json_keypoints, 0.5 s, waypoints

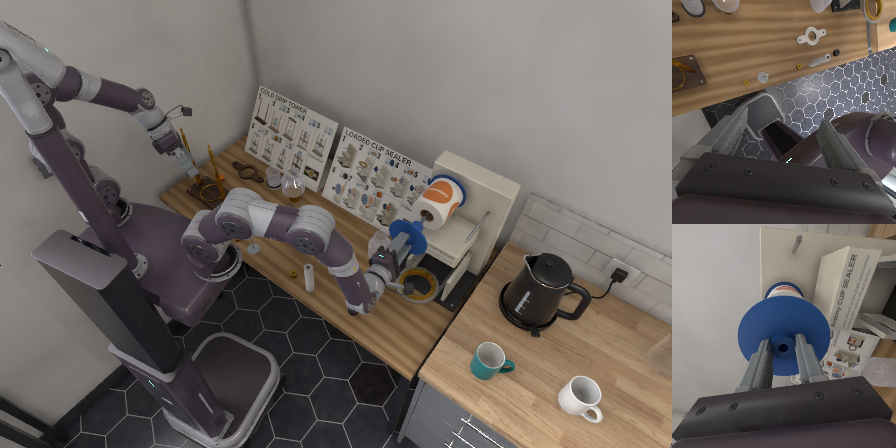R 354 -610 345, 99 -15 0, -4 -26 -97, 33. L 279 45 438, 6 -43 -90, -62 -73 30, 94. Base. Camera -413 -777 1352, 57 28 -77, 44 -90 -1
{"right": {"points": [235.0, -591.5, 345.1, 354.7, -603.3, 370.2, 352.4, -616.8, 319.5]}, "left": {"points": [271.6, 96.8, 545.7, 243.9, 3.8, 454.9, 314.2, 86.7, 420.3]}, "base": [0.0, 0.0, 0.000]}

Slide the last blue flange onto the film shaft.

{"right": {"points": [288.4, -603.7, 345.8, 407.9, -617.1, 364.2, 406.1, -627.0, 325.6]}, "left": {"points": [271.7, 96.9, 545.6, 244.0, 3.9, 454.9, 314.3, 86.7, 420.2]}}
